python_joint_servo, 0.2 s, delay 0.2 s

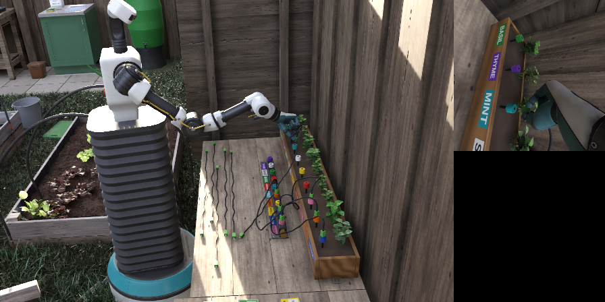R joints 44 8 69 14 -62 -60, 701 -312 160, 42 -42 -80, 72 69 1, 0, tips 16 37 124, 16 59 125, 7 45 63, -11 43 56, -22 42 51. Torso joints 420. Base. Camera 118 -2049 1066, 14 87 -47, 98 -19 -6
arm.servo_j([0.770, 0.139, 1.196, 0.242, -1.090, -1.046])
arm.gripper.move(0.000)
arm.move_thumb(0.016, 0.037, 0.124)
arm.move_index(0.016, 0.059, 0.125)
arm.move_middle(0.007, 0.045, 0.063)
arm.move_ring(-0.011, 0.043, 0.056)
arm.move_little(-0.022, 0.042, 0.051)
torso.move(0.420)
base.move(0.000, 0.000, 0.000)

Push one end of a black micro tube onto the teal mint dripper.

arm.servo_j([0.768, 0.140, 1.202, 0.242, -1.095, -1.044])
arm.move_thumb(0.018, 0.062, 0.113)
arm.move_index(0.021, 0.032, 0.113)
